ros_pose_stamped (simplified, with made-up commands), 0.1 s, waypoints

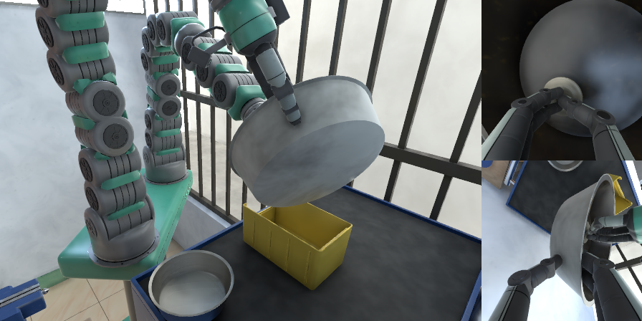R 434 -472 349, 51 -5 -86, -1 100 -6, 0, tips 0 -7 145, 12 9 147, -12 12 147. L 484 -392 223, 55 -70 -46, -71 -68 18, 0, tips 0 3 142, 12 -5 146, -12 -5 145. Camera 374 -838 435, -1 92 -40, 100 3 3
right_pose: {position: {x: 0.4338, y: -0.4721, z: 0.3488}, orientation: {x: -0.012, y: 0.964, z: -0.030, w: 0.262}}
right_gripper: {position: 0.0003}
right_thumb: {thumb_x: 0.0000, thumb_y: -0.0069, thumb_z: 0.1449}
right_index: {index_x: 0.0115, index_y: 0.0094, index_z: 0.1468}
right_middle: {middle_x: -0.0115, middle_y: 0.0117, middle_z: 0.1468}
left_pose: {position: {x: 0.4844, y: -0.3919, z: 0.2231}, orientation: {x: 0.802, y: -0.293, z: 0.443, w: 0.273}}
left_gripper: {position: 0.0000}
left_thumb: {thumb_x: 0.0000, thumb_y: 0.0029, thumb_z: 0.1421}
left_index: {index_x: 0.0115, index_y: -0.0051, index_z: 0.1459}
left_middle: {middle_x: -0.0115, middle_y: -0.0047, middle_z: 0.1446}

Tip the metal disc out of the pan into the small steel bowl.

right_pose: {position: {x: 0.4356, y: -0.4984, z: 0.3257}, orientation: {x: 0.011, y: 0.972, z: 0.059, w: 0.227}}
right_gripper: {position: 0.0006}
right_thumb: {thumb_x: 0.0000, thumb_y: 0.0125, thumb_z: 0.1359}
right_index: {index_x: 0.0115, index_y: -0.0130, index_z: 0.1345}
right_middle: {middle_x: -0.0115, middle_y: -0.0146, middle_z: 0.1312}
left_pose: {position: {x: 0.4774, y: -0.3982, z: 0.2126}, orientation: {x: 0.838, y: -0.333, z: 0.373, w: 0.218}}
left_thumb: {thumb_x: 0.0000, thumb_y: 0.0013, thumb_z: 0.1422}
left_index: {index_x: 0.0115, index_y: -0.0036, index_z: 0.1452}
left_middle: {middle_x: -0.0115, middle_y: -0.0038, middle_z: 0.1456}
